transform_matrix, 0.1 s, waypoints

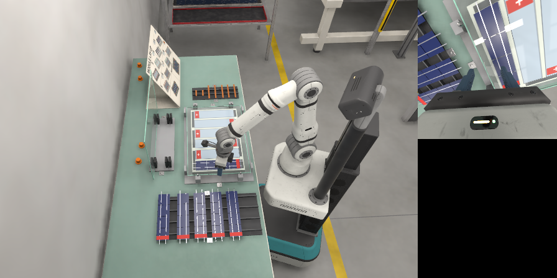R 387 193 72, 4 1 -100, 6 -100 -1, 60. Base. Camera 203 972 1322, 18 -58 -79, -95 -30 0
matrix: 0.998 0.056 0.042 0.387 0.056 -0.998 0.009 0.193 0.043 -0.007 -0.999 0.072; gripper: 0.060
base: 0.000 0.000 0.000

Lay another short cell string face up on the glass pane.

matrix: 0.983 -0.179 0.030 0.365 -0.179 -0.984 0.008 0.227 0.028 -0.013 -1.000 0.072
